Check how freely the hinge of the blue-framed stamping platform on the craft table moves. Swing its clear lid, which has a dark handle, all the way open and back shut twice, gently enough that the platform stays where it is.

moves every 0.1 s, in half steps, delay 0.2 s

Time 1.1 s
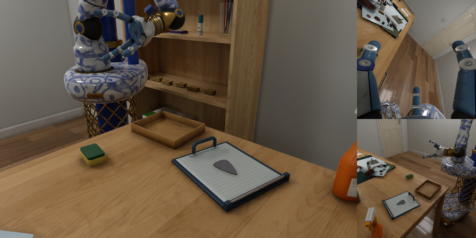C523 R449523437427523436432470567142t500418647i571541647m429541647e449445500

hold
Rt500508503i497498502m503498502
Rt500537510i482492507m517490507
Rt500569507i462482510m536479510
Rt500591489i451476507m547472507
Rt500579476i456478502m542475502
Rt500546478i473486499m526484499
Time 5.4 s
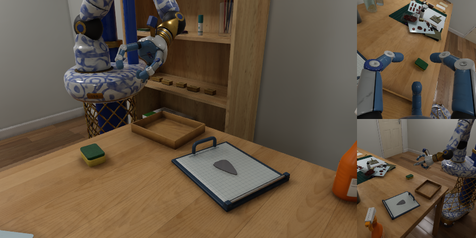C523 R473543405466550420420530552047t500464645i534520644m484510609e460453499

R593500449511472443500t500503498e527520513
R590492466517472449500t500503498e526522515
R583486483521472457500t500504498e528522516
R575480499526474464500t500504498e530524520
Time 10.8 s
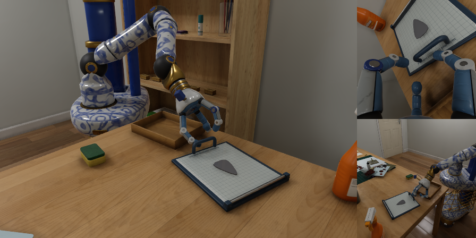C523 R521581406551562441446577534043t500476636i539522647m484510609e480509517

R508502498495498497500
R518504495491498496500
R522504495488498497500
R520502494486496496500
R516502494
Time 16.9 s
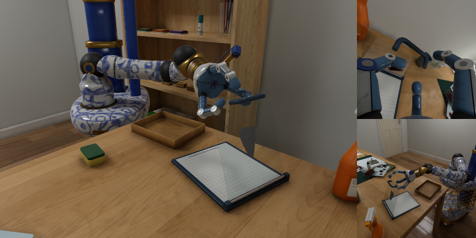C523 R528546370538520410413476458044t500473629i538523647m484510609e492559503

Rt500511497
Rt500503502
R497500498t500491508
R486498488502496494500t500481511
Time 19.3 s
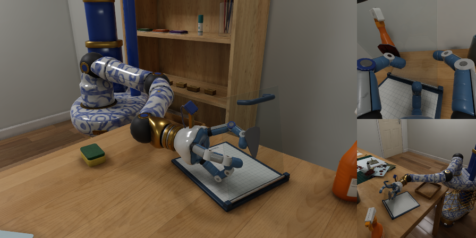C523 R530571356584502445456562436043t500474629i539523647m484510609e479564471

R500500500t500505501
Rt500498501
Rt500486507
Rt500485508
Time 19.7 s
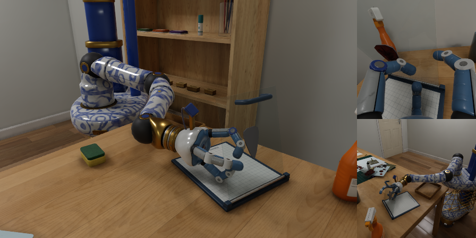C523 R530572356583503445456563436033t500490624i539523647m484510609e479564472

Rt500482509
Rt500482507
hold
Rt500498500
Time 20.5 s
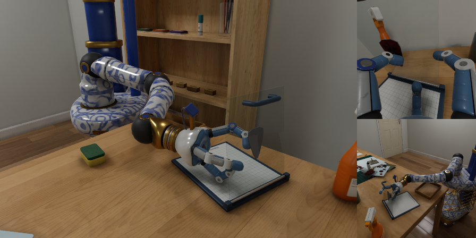C523 R531572356583503445455563436046t500471634i539523647m484510609e479564472

R508514498512508493500t500504498
R514520497520514492500
R515526495525518490500t500502499
R516530494527510496500
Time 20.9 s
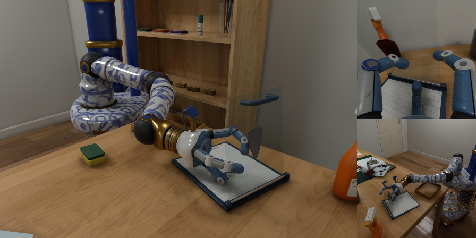C523 R531573355581503441455568442041t500477631i539523647m485510608e480564474

R515532491526496500500
R512530489522486495500
R511528490520482487500
R509526489519482482500
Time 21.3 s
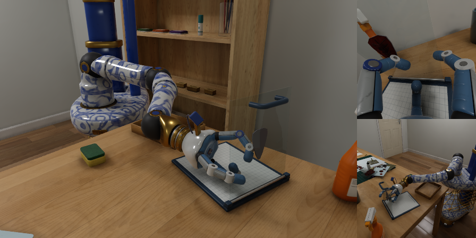C523 R533576354579514441455579458037t500479631i539523647m488506607e478559470

R509524489519482479500
R509524489519484479500
R507524490519488482500
R508524491519492486500
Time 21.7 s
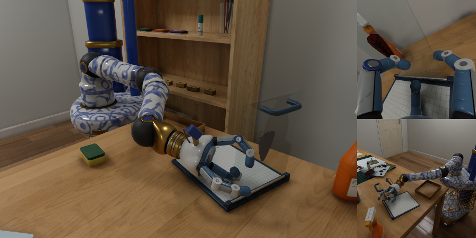C523 R534578352588515455468590469037t500479631i539523647m487505607e469559459

R508524491517496492500
R510524492516500498500
R509524494513502502500
R509522494509502504500
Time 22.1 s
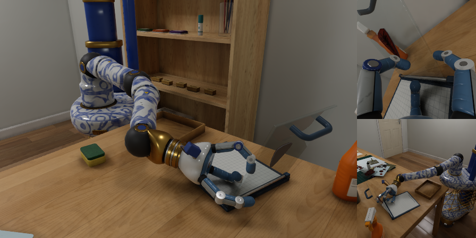C523 R534581350591518463475595484038t500479631i539523647m486505607e462559452

R506518494505502503500i497491498m498505501
R508518496503502502500i495487498
R507516497501504503500i495484497
R507514497499504502500i493484497
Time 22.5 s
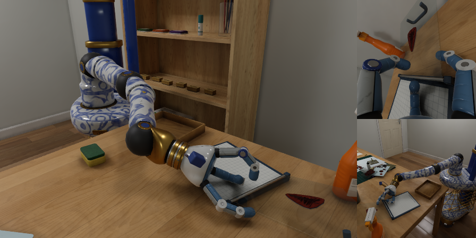C523 R535583349590527466470595496041t500478631i541526647m485505607e457559449

R507512497497502501500i493486497
R505512496497502501500i493491499
R504512498497502501500
R506512499497502501500
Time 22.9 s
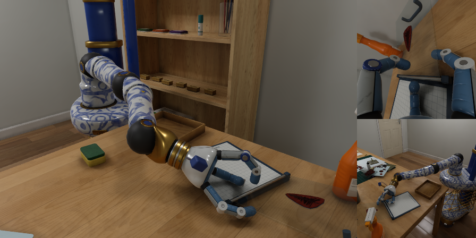C523 R535585349589531466468595502037t500478631i538517645m484505607e456558447

R506512499497502501500
hold
hold
hold
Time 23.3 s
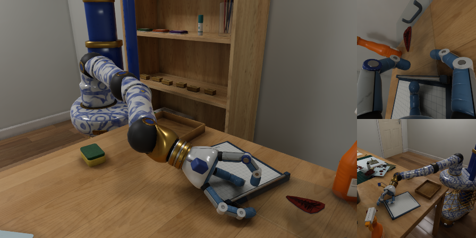C523 R535586349588534466466594506036t500479631i538516646m484505607e455558447

Ri489503501
Ri483505500
Ri483506500
Ri484501498
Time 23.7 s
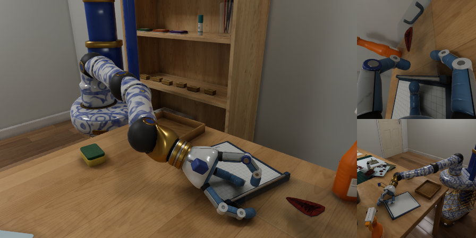C523 R535586349588534466466594506034t500479631i531521647m484505607e455558447

Ri493495498
Ri503488498
hold
Ri516494501
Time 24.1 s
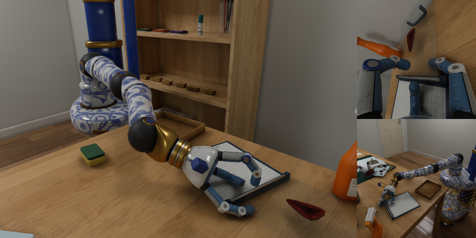C523 R535585349588534466466594505030t500479631i521523646m484505607e455558447

Ri519496501
Ri520496501
Ri516494499
Ri507491499
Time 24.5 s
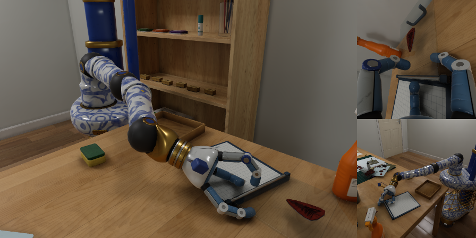C523 R535586349588534466466594506038t500479631i538521647m484505607e455558447

Ri496490499
R504506498
R504504498
R504502498
hold
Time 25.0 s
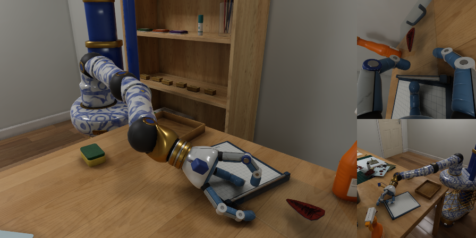C523 R535586349588534466466594506040t500478631i542519647m484505607e455558447

R506504499
hold
hold
Ri492502499
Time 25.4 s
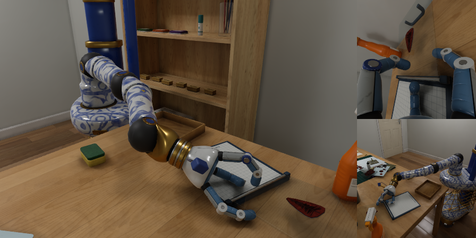C523 R536585348588533466466594506040t500478631i541518647m483506607e455558447

Ri485503498
Ri480504497
Ri480499496
Ri488494497
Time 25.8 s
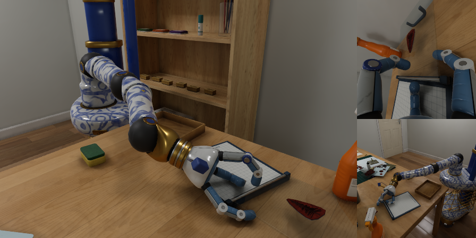C523 R536585348588533466466594505037t500478631i533523646m483506608e455558447

Ri500490500
hold
hold
Ri513496502
Ri521496502
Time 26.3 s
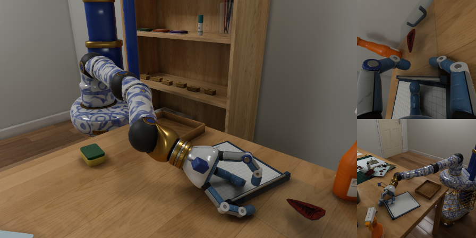C523 R536585349588533466466594505032t500479631i524523645m484506607e455558447

Ri523498502
Ri521497499
Ri511493498
R503506499492500497500i500492498
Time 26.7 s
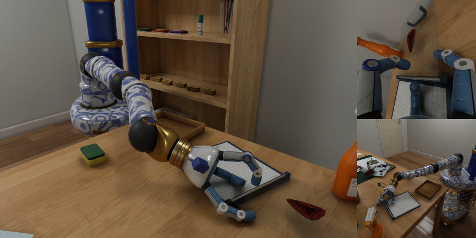C523 R536585349588533466466594505044t500479631i546522648m484506607e455558447

R503506499491500496500
R503506499488500497500
R502506501486498496500
R502504501484498495500
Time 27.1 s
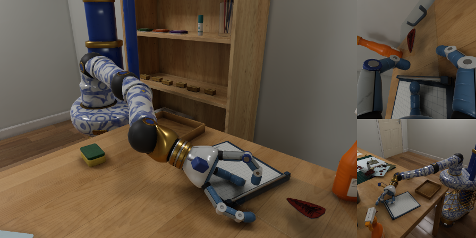C523 R536585349588532465467594503046t500478631i549521646m483506607e456558448

R499504502481500492500
R499502504478500490500
R499500504473498490500i497494499
R498498506471498490500
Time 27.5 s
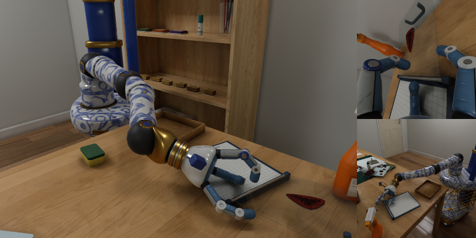C523 R535583349590525464472596496045t500478631i549521646m484505607e460558451

R498498506469500492500
R499500509469502496500
R499500509468504501500
R501502510467508507500
